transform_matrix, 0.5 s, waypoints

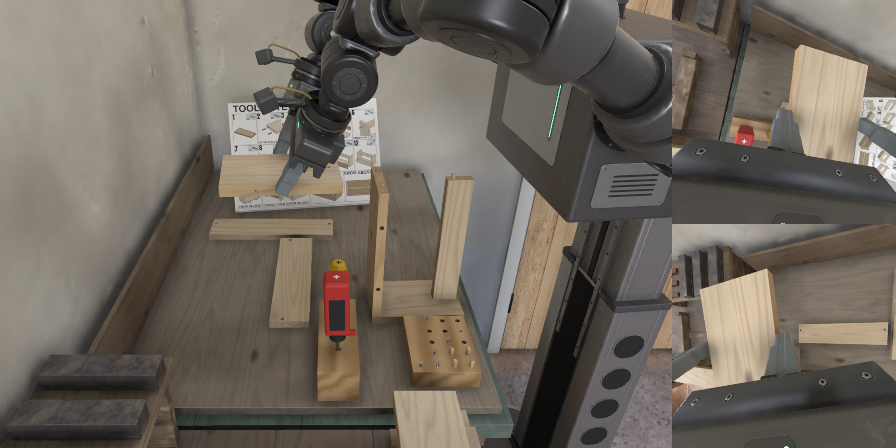R 556 -37 386, 42 23 -88, 11 -97 -21, 0. L 554 105 386, 43 -22 -88, -8 -97 21, 0. Base. Camera 555 822 741, -10 -86 -51, -99 11 1
right matrix: 0.900 0.109 0.421 0.556 0.008 -0.972 0.233 -0.037 0.435 -0.206 -0.877 0.386; gripper: 0.000
left matrix: 0.902 -0.078 0.425 0.554 0.020 -0.975 -0.222 0.105 0.432 0.209 -0.877 0.386; gripper: 0.000
base: 0.000 0.000 0.000

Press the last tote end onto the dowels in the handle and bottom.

right matrix: 0.901 0.139 0.411 0.463 0.032 -0.966 0.255 -0.071 0.433 -0.216 -0.875 0.403
left matrix: 0.902 -0.057 0.428 0.458 0.043 -0.975 -0.220 0.066 0.429 0.217 -0.877 0.404
